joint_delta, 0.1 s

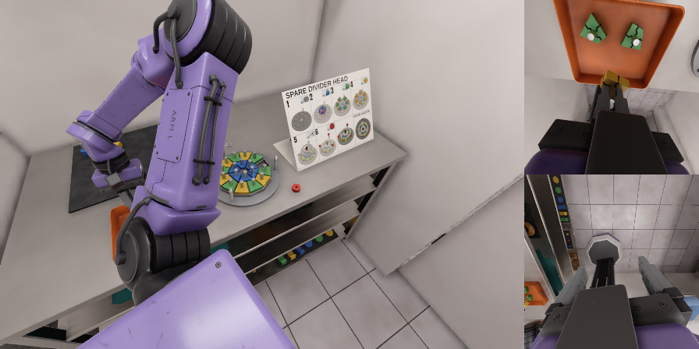R joints 151 45 66 107 -2 -123 99, 388 -171 385, 0 0 -100, 0 -100 0, 94. L joints 140 17 -95 130 60 -72 -35, 39 513 150, -7 -25 -97, 96 -27 0, 12. Torso joints 734. Base. Head 52 48. Camera 99 62 629, 41 53 -74, 79 -62 0

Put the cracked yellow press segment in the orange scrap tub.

R500499500499500500500500 L512608499496493616344488 B500500500
